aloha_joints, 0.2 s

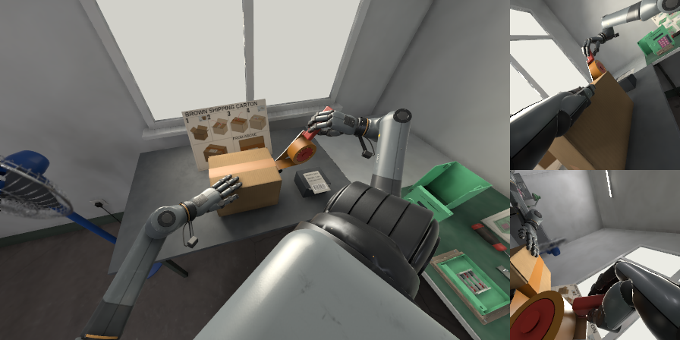R joints -16 30 72 102 116 -91 -81, 331 -588 300, 80 15 -58, 41 58 71, 16, tips 11 27 123, 24 57 123, 6 62 125, -14 58 121. L joints 28 14 -48 82 -99 42 120, 420 -207 115, 4 -46 -88, -5 88 -47, 30, tips 58 -103 74, 34 -144 94, 6 -154 100, -22 -146 96. Torso joints 700. Base. Head -45 48. Camera 105 -57 673, 48 -47 -74, -71 -71 0
[0.482, 0.244, -0.846, 1.434, -1.732, 0.728, 2.100, 0.31, 0.058, -0.103, 0.074, 0.034, -0.144, 0.094, 0.006, -0.154, 0.100, -0.022, -0.146, 0.096, -0.271, 0.515, 1.263, 1.777, 2.021, -1.588, -1.409, 0.17, 0.011, 0.027, 0.123, 0.024, 0.057, 0.123, 0.006, 0.062, 0.125, -0.014, 0.058, 0.121, 0.700, 0.000, 0.000, 0.000, -0.783, 0.837]

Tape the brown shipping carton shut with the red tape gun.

[0.498, 0.247, -0.855, 1.424, -1.755, 0.741, 2.130, 0.16, 0.058, -0.103, 0.074, 0.033, -0.138, 0.100, 0.006, -0.149, 0.106, -0.022, -0.142, 0.100, -0.270, 0.536, 1.269, 1.800, 2.034, -1.581, -1.369, 0.01, 0.026, 0.066, 0.107, 0.024, 0.047, 0.120, 0.006, 0.047, 0.117, -0.014, 0.051, 0.119, 0.700, 0.000, 0.000, 0.001, -0.783, 0.837]
